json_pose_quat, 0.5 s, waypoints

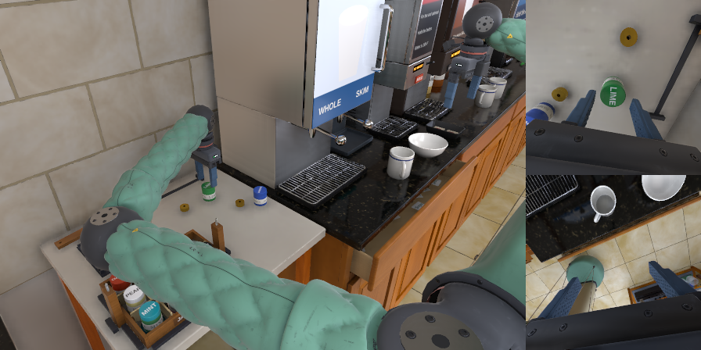R 508 -538 329, 0 0 -100, 0 -100 0, 110. L 935 81 74, 0 0 -100, 98 18 0, 56. Base. Camera 6 503 717, 70 -48 -53, -58 -82 -2
{"right": {"position": [0.508, -0.538, 0.329], "rotation": [0.000, -1.000, 0.000, 0.001], "gripper": 0.110}, "left": {"position": [0.935, 0.081, 0.074], "rotation": [0.001, -0.640, -0.768, 0.001], "gripper": 0.056}, "base": [0.000, 0.000, 0.000]}

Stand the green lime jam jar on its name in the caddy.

{"left": {"position": [0.934, 0.080, 0.047], "rotation": [-0.001, -0.640, -0.768, 0.001]}, "base": [0.000, 0.000, -0.001]}
